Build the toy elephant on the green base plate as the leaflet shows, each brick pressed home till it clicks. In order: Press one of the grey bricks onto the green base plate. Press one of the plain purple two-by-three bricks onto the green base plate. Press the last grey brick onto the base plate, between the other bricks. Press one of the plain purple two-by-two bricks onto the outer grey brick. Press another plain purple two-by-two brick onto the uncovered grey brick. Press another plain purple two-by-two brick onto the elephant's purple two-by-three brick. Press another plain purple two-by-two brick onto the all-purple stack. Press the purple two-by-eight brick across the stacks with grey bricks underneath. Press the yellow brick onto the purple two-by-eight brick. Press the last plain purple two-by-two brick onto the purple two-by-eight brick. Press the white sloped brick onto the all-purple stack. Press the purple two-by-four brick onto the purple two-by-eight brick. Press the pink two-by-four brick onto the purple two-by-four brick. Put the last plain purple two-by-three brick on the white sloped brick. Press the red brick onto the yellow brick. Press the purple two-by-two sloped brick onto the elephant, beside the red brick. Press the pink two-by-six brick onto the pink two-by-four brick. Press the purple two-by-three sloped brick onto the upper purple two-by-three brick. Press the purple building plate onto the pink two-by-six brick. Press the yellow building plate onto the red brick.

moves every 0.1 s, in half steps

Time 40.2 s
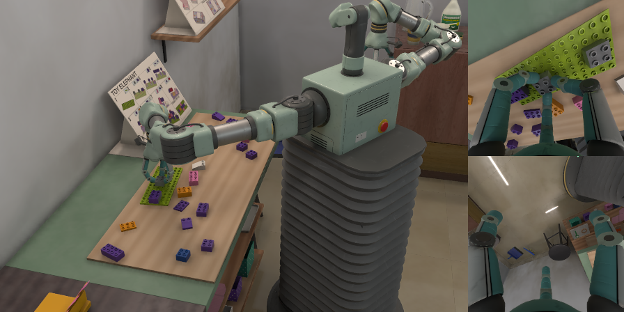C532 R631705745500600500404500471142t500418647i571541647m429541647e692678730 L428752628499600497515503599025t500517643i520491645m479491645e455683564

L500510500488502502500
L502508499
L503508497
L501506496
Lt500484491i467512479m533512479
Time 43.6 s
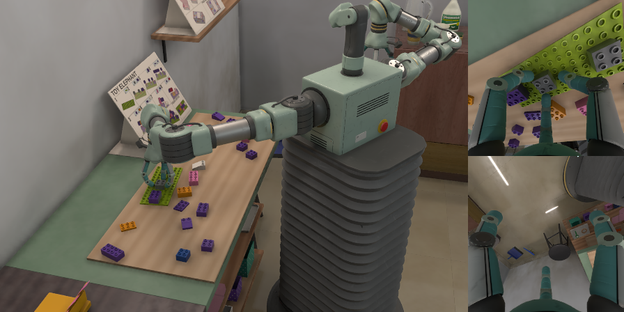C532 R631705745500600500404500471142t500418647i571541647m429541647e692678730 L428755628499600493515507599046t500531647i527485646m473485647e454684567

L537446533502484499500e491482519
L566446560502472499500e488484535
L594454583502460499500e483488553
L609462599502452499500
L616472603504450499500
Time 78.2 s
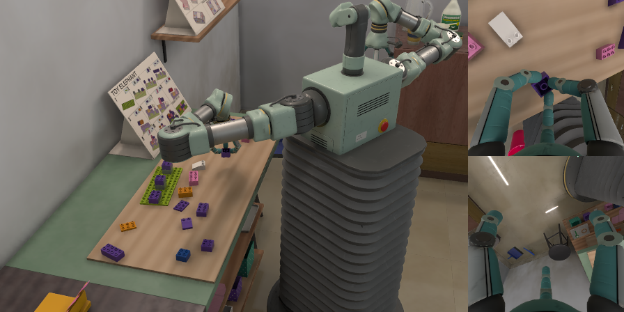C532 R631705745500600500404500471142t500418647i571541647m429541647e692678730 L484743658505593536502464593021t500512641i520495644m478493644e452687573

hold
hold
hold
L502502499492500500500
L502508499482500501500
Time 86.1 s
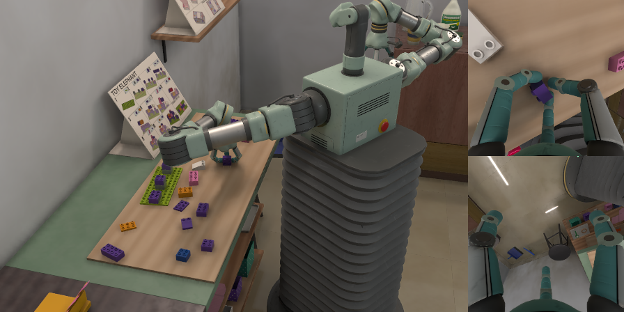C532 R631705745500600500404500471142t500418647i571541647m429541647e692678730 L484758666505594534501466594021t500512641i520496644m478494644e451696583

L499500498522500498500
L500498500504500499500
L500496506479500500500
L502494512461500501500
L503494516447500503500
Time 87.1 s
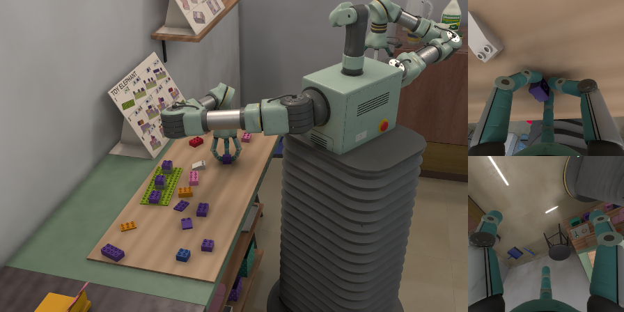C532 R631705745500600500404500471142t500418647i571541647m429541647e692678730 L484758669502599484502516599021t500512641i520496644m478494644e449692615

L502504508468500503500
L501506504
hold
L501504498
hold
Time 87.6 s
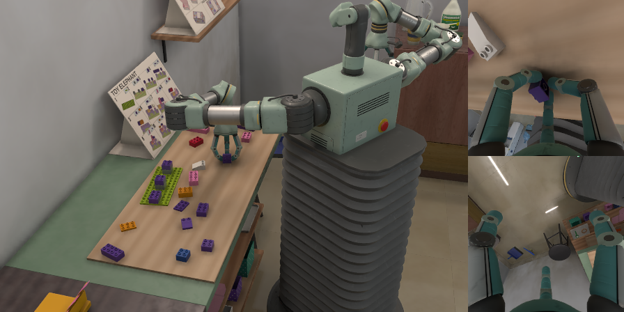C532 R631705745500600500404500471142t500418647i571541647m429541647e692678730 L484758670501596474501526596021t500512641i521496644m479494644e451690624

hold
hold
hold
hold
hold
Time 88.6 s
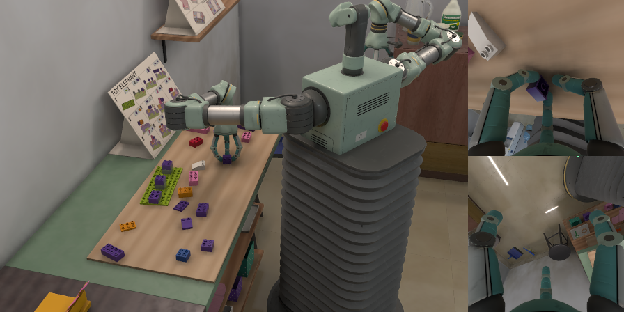C532 R631705745500600500404500471142t500418647i571541647m429541647e692678730 L485758669501596474501526596033t500521644i523490645m476490645e451690624

L499498498t500514503i509490502m493491502
Lt500514503i505495501m497495501
L498498501t500514504i501498501
L498486501t500515504i499500500
L500472500502502499500t500516504
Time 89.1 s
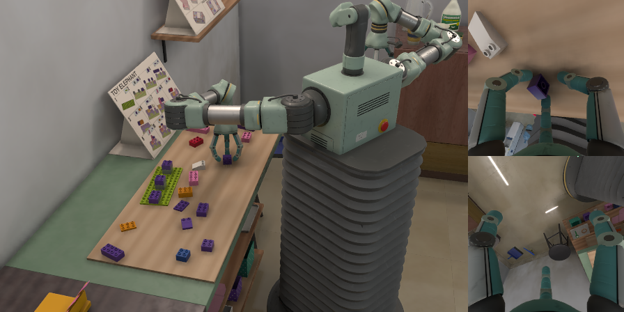C532 R631705745500600500404500471142t500418647i571541647m429541647e692678730 L485757669501597474501526597048t500529645i529483647m471483647e450690624

L501460498505512503500t500514503
L503454495510524505500t500506500i504498500m496498500
L502462493519544509500t500507499i511494500m489494500
L504472493528562510500i512493500m488493500
L504482493534574511500
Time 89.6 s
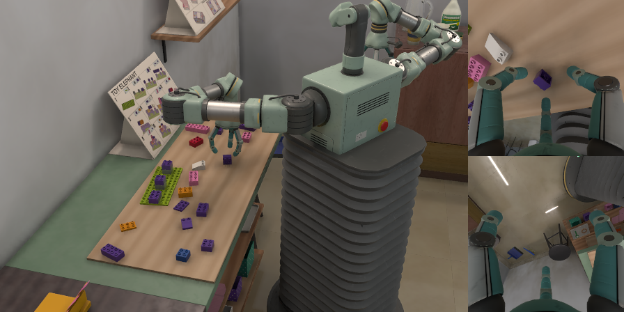C532 R631705745500600500404500471142t500418647i571541647m429541647e692678730 L485749670490599488529514595074t500547647i538478647m462478647e449683621

L502484493536578508500
L502486493537578504500
L500484494535576500500
L500486494534570496500
L500488492530560495500
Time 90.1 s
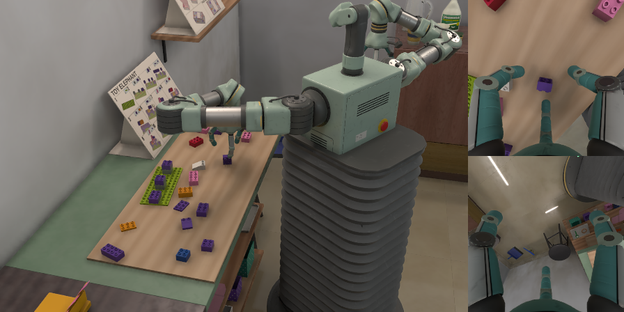C532 R631705745500600500404500471142t500418647i571541647m429541647e692678730 L485746670491598519574494567079t500548647i541476647m459476647e447682603

L500492494523546493500
L499496496515534495500
L499512498
L499530498503508497500
L501540498
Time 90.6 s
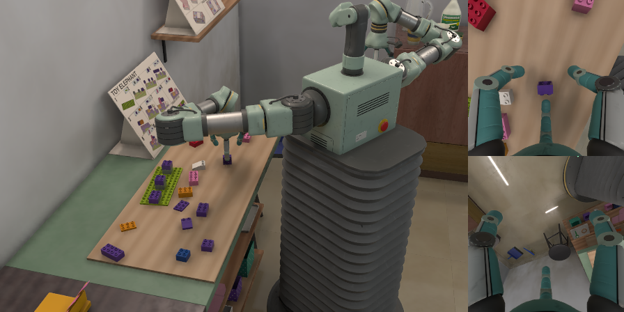C532 R631705745500600500404500471142t500418647i571541647m429541647e692678730 L485749670500595531587484546079t500548647i541476647m459476647e448685592

L500534500
L500522506
L500508513
L500496515
L502490512
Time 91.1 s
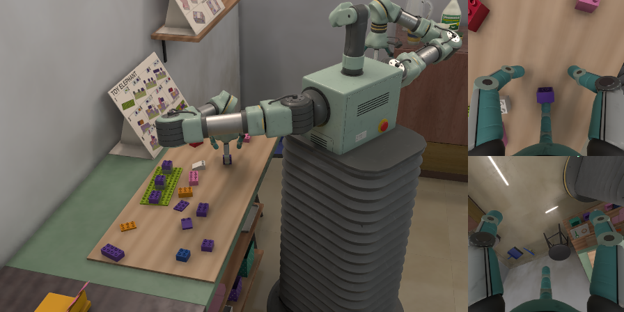C532 R631705745500600500404500471142t500418647i571541647m429541647e692678730 L485753672501595531587484546079t500548647i541476647m459476647e448688594

L500486508
L500486506
L500488508
L501490510
L501490510
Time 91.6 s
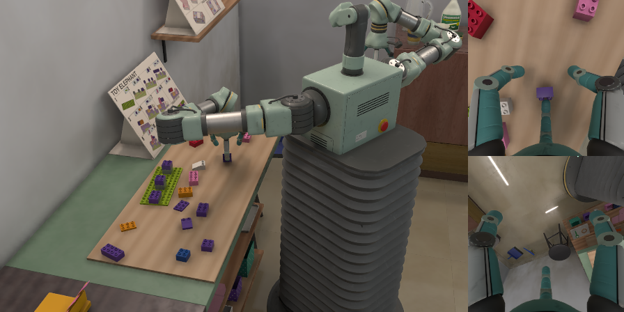C532 R631705745500600500404500471142t500418647i571541647m429541647e692678730 L485750674501595531587484546079t500548647i541476647m459476647e448686596

L501490510
L502492512
L502492512
L502494512
L499494511
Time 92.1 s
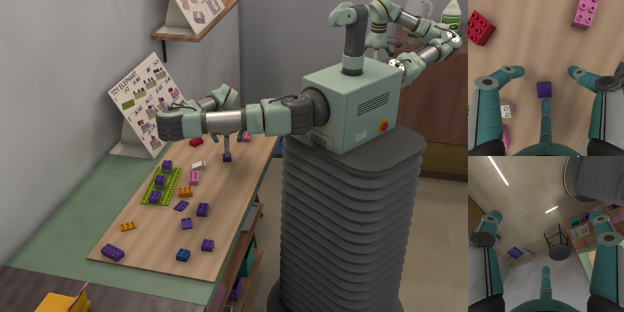C532 R631705745500600500404500471142t500418647i571541647m429541647e692678730 L485749677501595531587484546079t500548647i541476647m459476647e448686599

L500490506
L501482502
L501472498
L501466498e499476502
L499468498
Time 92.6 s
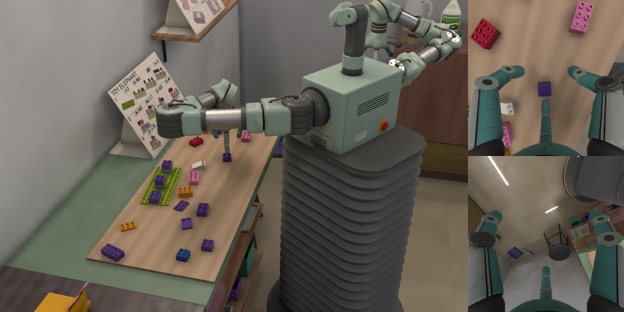C532 R631705745500600500404500471142t500418647i571541647m429541647e692678730 L485744678501595531587484546079t500548647i541476647m459476647e447683600

L499478498
hold
hold
hold
L501484498t500496499i496502500m504502500
L501474496498494501500t500488499i490506500m510506500
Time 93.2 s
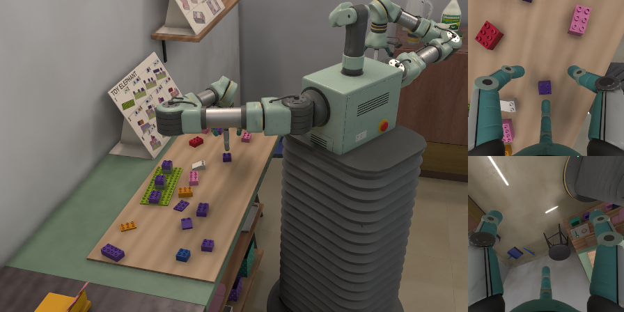C532 R631705745500600500404500471142t500418647i571541647m429541647e692678730 L485742678501595531587484546078t500547647i541477647m459476647e447681600

L501476496494480502500t500488500i490506500m510506500
L500490494489462499500t500492500i494504500m507504500
L500502492485444498500t500496500i494504499m506504499
L499508490482432495500t500497500i497502500m503502500
L498510488481426493500t500496499i495503499m505503499
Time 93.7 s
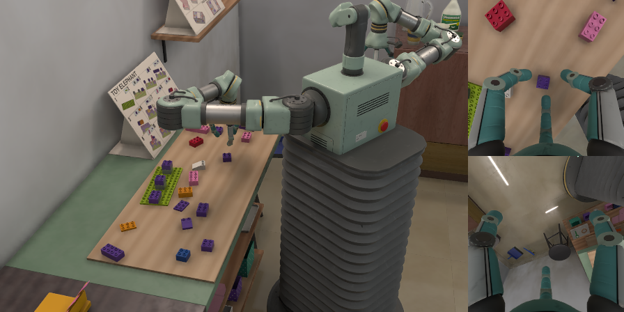C532 R631705745500600500404500471142t500418647i571541647m429541647e692678730 L485740677493597522569488572053t500535647i530483646m470483646e448679607

L498512488481424491500t500490497i488507496m512507496
L498514488482426489500t500498499i497502499m503502499
L497516489483426486500t500502501i502498501m498499501
L497516489488432487500
L497514489490442488500
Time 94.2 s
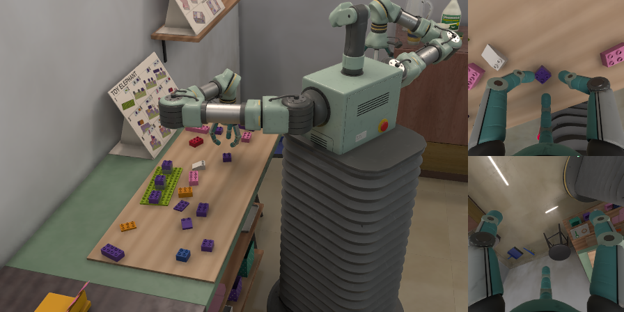C532 R631705745500600500404500471142t500418647i571541647m429541647e692678730 L484743674494600506523496597044t500531646i526485646m474485646e448682613

L497512490493456490500
L498512492495468491500
L498512494
L501512496499492498500
L501508498
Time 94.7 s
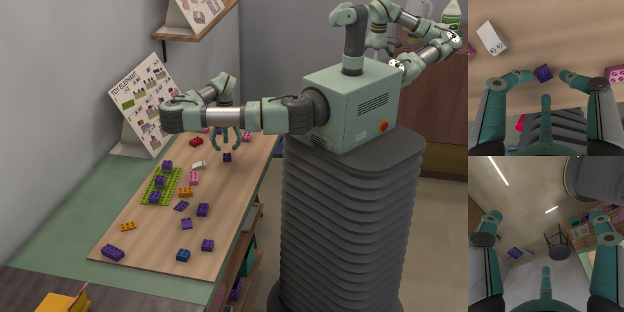C532 R631705745500600500404500471142t500418647i571541647m429541647e692678730 L484747673500600500494500600049t500533646i528483646m472484646e448686612

hold
L499500498
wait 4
L499498496
hold
hold
hold
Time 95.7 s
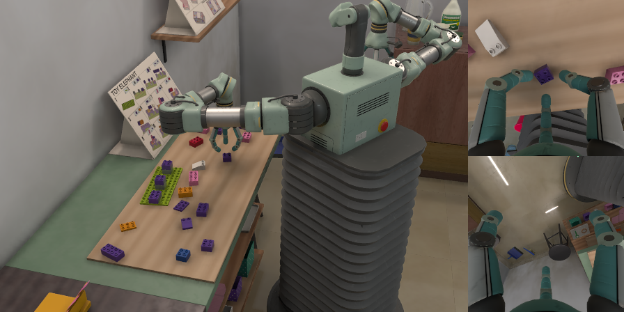C532 R631705745500600500404500471142t500418647i571541647m429541647e692678730 L484748673500600500494500600049t500533646i528483646m472484646e448686612

L501514498
L501532498500502500500
L501542498
L499540498
L499526498
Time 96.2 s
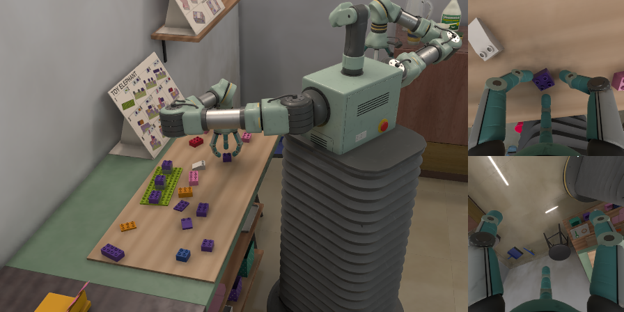C532 R631705745500600500404500471142t500418647i571541647m429541647e692678730 L484754673500600500495500600049t500533646i528483646m472484646e448690612

hold
L501502498
hold
Lt500492500i493504500m507504500
Lt500488500i490506500m510506500
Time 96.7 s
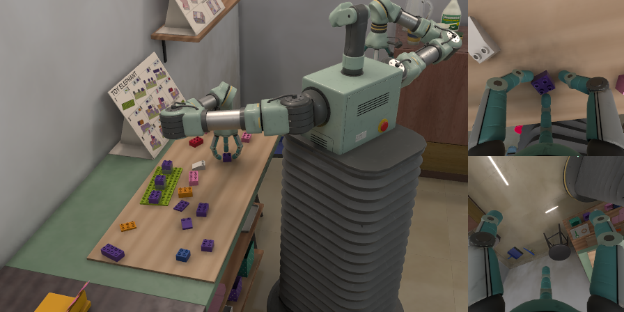C532 R631705745500600500404500471142t500418647i571541647m429541647e692678730 L484756673500600500495500600043t500529647i525485647m475485647e449691612

Lt500488500i490506500m510506500
Lt500497500i498502500m502501500
L499500498t500500498i495502497m505502497
L499500498t500496497i488506494m511505494
Lt500489494i482510490m518509490
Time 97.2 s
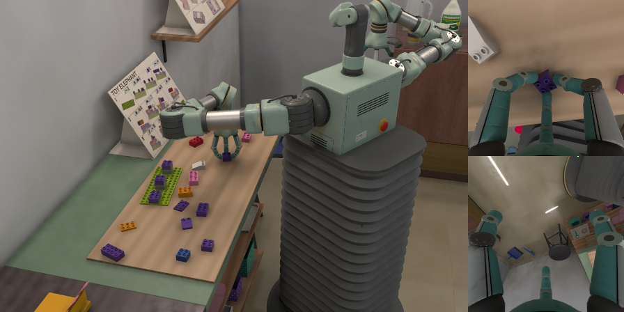C532 R631705745500600500404500471142t500418647i571541647m429541647e692678730 L484756673500600500495500600029t500521645i522490646m479490646e449691612

hold
hold
Li483506492
hold
Lt500493497i482506492
hold
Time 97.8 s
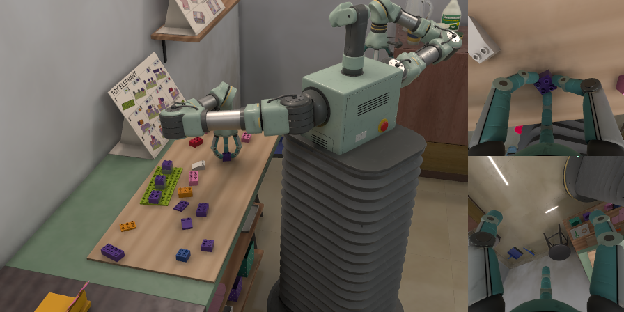C532 R631705745500600500404500471142t500418647i571541647m429541647e692678730 L484756673500600500495500600028t500519644i521490645m479491645e449691612

hold
L499482496500498500500t500486493i474511485m526511486
L493466492500496500500t500481490i469514480m530514481
L475452472500484500500m531514480
L453450449500470500500i469514480
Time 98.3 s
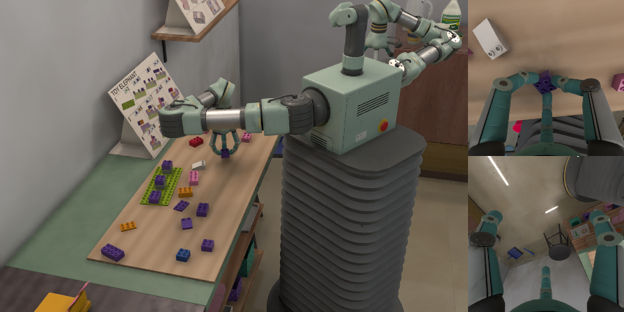C532 R631705745500600500404500471142t500418647i571541647m429541647e692678730 L482751670500600500489500599026t500518643i521490645m479491645e448689610

L429452423498452499500
L411458406498442499500
L402464396498434499500
L401470394498434499500
L401474394496434499500
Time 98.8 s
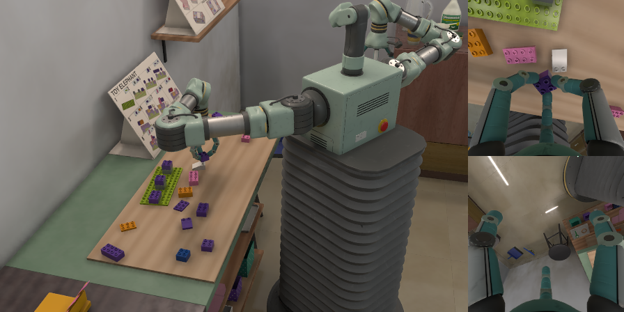C532 R631705745500600500404500471142t500418647i571541647m429541647e692678730 L462743649501600499446502584026t500518643i521490645m479491645e449684583

L399478394496434499500
L399482393498432499500
L399486393498432499500
L401492392497432497500
L402498396497434497500
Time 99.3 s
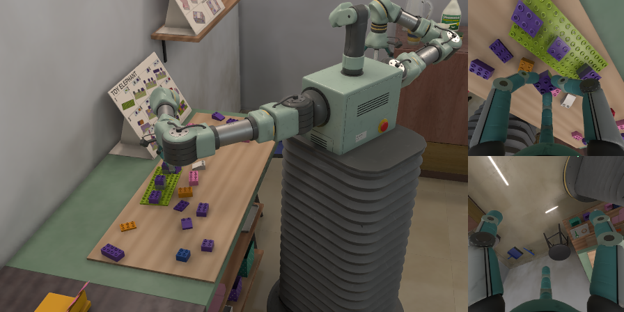C532 R631705745500600500404500471142t500418647i571541647m429541647e692678730 L439740626505600498411505545026t500518643i521491645m479491645e457682561

L411508404499440498500
L423516419500450500500i468513479m532513480
L447526441498464501500
L468530464498478501500
L486526481
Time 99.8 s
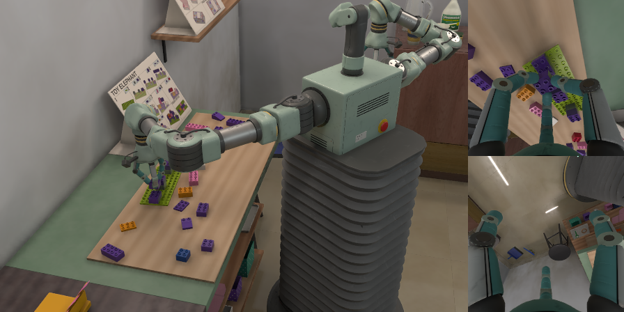C532 R631705745500600500404500471142t500418647i571541647m429541647e692678730 L425745611507600499401507515026t500518643i520490645m479491645e461682554

L496520493500496500500
hold
hold
L502498499
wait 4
L502498501
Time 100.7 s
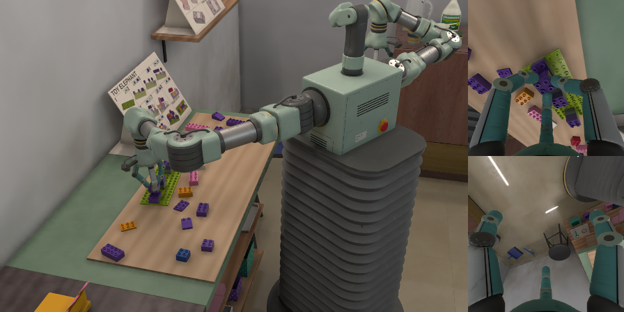C532 R631705745500600500404500471142t500418647i571541647m429541647e692678730 L425747611507600499401507514026t500518643i520490645m479491645e461683554

Lt500483491i468513480m533512480
hold
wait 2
Lt500484491i467512479
hold
hold
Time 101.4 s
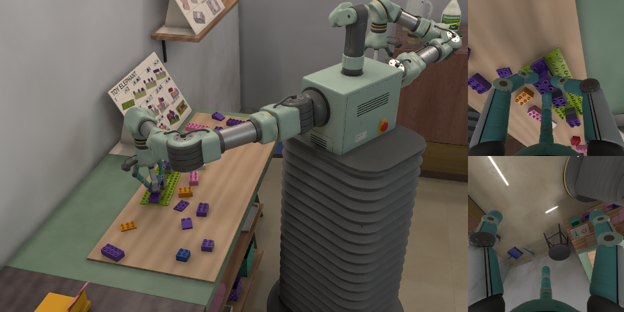C532 R631705745500600500404500471142t500418647i571541647m429541647e692678730 L425747611507600499401507514026t500517643i520490645m480490645e461683554

L504502499499500502500
L506506498499502502500
L506510498499502502500
L502510499
L502506499
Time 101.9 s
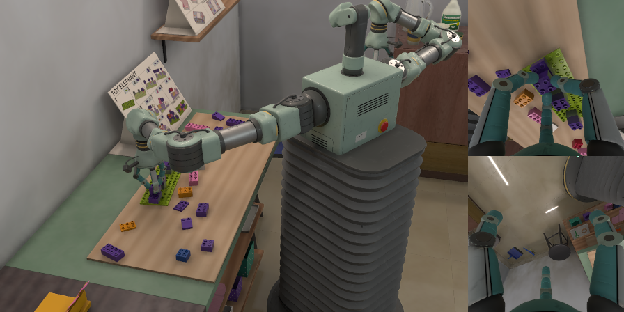C532 R631705745500600500404500471142t500418647i571541647m429541647e692678730 L425749611505600498401506515026t500517643i520490645m480490645e461683554

L504502499
L503500497
L502500493t500485492m533512479
L499502496
L499506498
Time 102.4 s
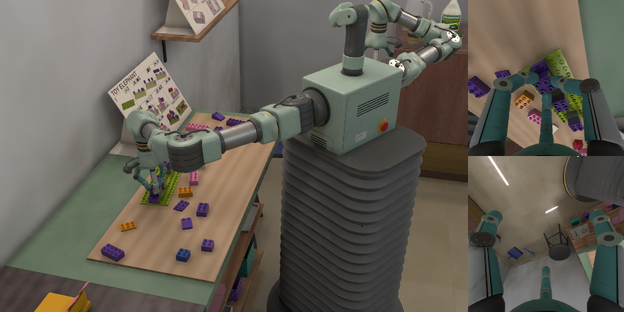C532 R631705745500600500404500471142t500418647i571541647m429541647e692678730 L425750611505600498401506515026t500517643i520490645m479490645e461683553

L500512500
L500518500
L500520500
L502522499t500483491i470516481m530516481
hold
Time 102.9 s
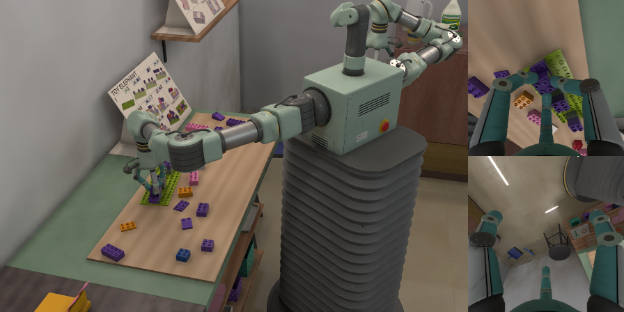C532 R631705745500600500404500471142t500418647i571541647m429541647e692678730 L425750611505600499401505515025t500517643i521490644m480490644e461683554

hold
hold
L499508498
L499496498
L499496498
hold
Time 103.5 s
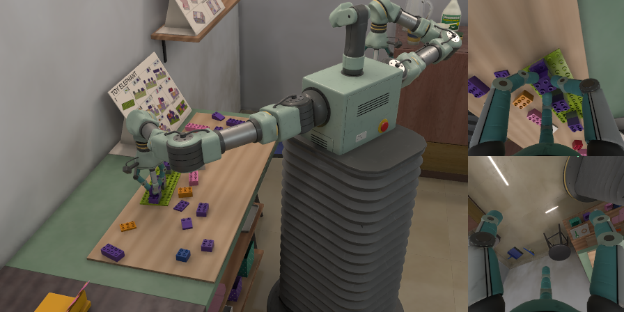C532 R631705745500600500404500471142t500418647i571541647m429541647e692678730 L425750611505600498401506515026t500517643i521490645m480491645e461683554

L500498500
hold
L500498500
hold
L500500500
L502504499
L502510499
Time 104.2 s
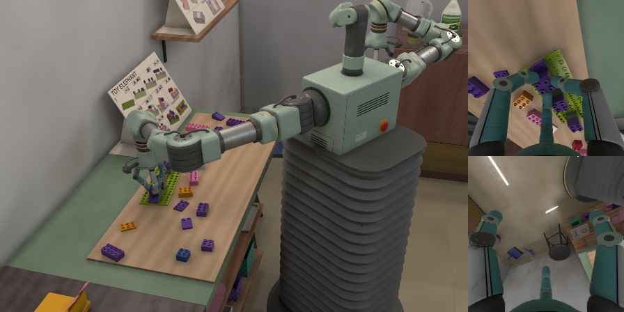C532 R631705745500600500404500471142t500418647i571541647m429541647e692678730 L425750611505600498401506515026t500517643i521490645m480491645e461683554

L501516498
L501518498
L501514498
hold
hold
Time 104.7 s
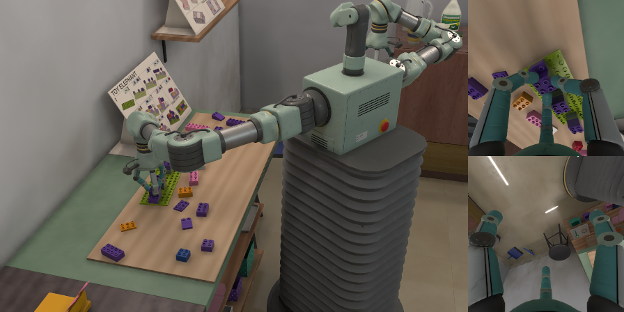C532 R631705745500600500404500471142t500418647i571541647m429541647e692678730 L425751611505600499401505515026t500517643i521490645m480491644e461683554

L501504498t500487493i476512487m523511487
L501496498t500495498i491504497m509504497
L501494498500500500500t500501500i501500500m499500500
Lt500502500i501499500m499499500
Lt500503500i502499500m498499500
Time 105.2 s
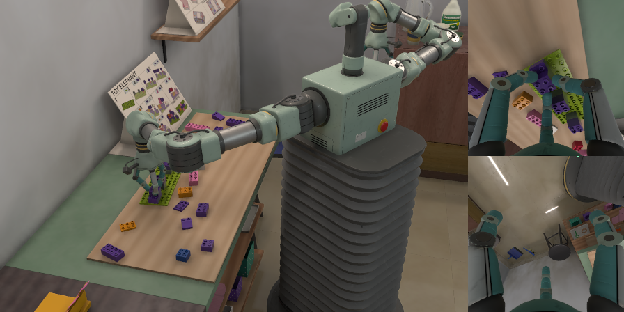C532 R631705745500600500404500471142t500418647i571541647m429541647e692678730 L425750611505600498401505515031t500520644i523489645m477489645e461683554

hold
Li501499500
L502496499t500504500i503498500m498498500
L502482499t500508502i504497501m496496501
L505466494t500509502i504496501m495495501
L520452471t500507502m497496501
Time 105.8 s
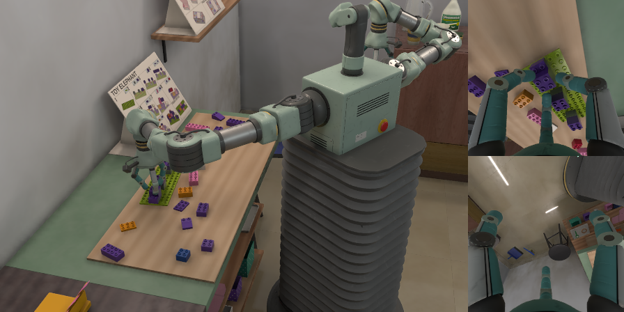C532 R631705745500600500404500471142t500418647i571541647m429541647e692678730 L425748611505600498401505515043t500528645i527486646m474486646e461683554

L542452444501502502500t500505501
L565458411e563488412
L582468390501502504500i501499500m499499500e586492397
L593480378501502502500e606496389
L594488376501504502500e619496395
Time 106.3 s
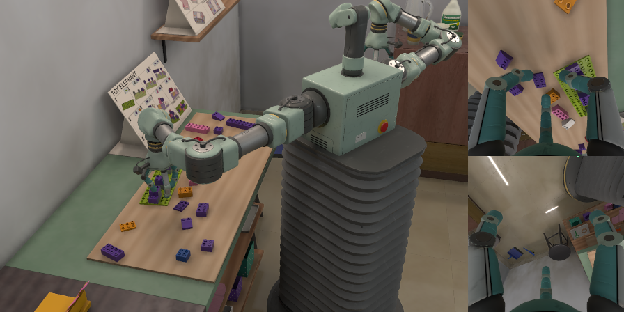C532 R631705745500600500404500472142t500418647i571541647m429541647e692678730 L438740592503600499401503516049t500533646i529484646m472484646e477681534

L594496376501504502500e628496405
L594502376e641494412
L594506376501502502500e650490424
L592510376501502502500e654490437
L584516389501504502500e644492452
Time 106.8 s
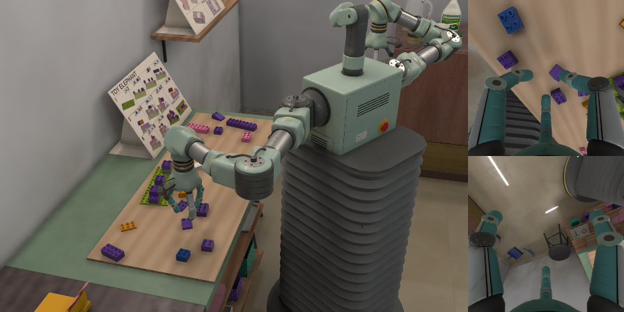C532 R631705745500600500404500471142t500418647i571541647m429541647e692678730 L459741564501600500402501518050t500533646i529484646m471483646e509679515

L570520406e624502467
L550526431e587504482
L534528452500500500500
L516526476
L505518490
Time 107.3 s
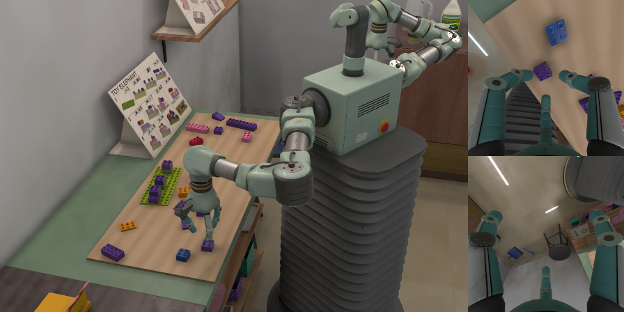C532 R631705745500600500404500471142t500418647i571541647m429541647e692678731 L470746549500600500402500520050t500533646i529484646m471483646e528680511

L501510498
hold
L502500499
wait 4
L500500500
hold
hold
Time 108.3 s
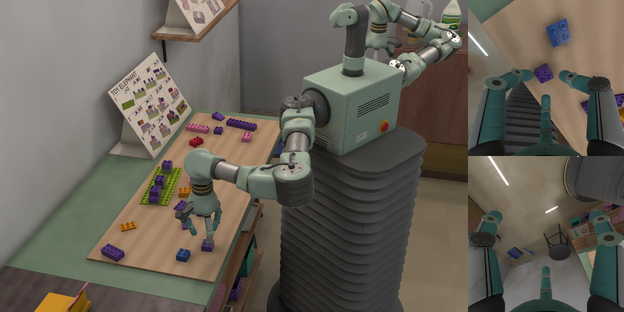C532 R631705745500600500404500471142t500418647i571541647m429541647e691678731 L470748549500600500402500520050t500533646i529484646m471483646e528681511

L499498498
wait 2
L499516498500502500500
L497532497
L497542497
L498538499
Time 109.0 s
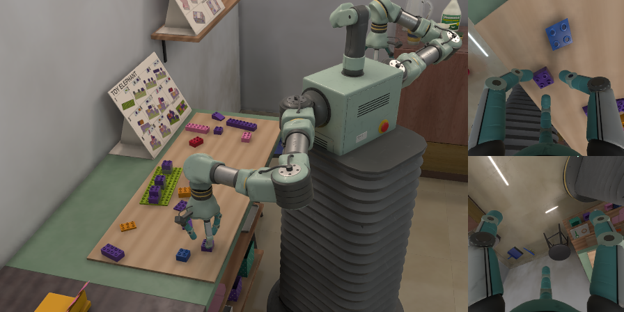C532 R631705745500600500404500471142t500418647i571541647m429541647e691678731 L470752549500600500402500520050t500533646i529484646m471483646e527683511

L500526500
L500514500
hold
hold
hold
Lt500493500i493503500m507504500
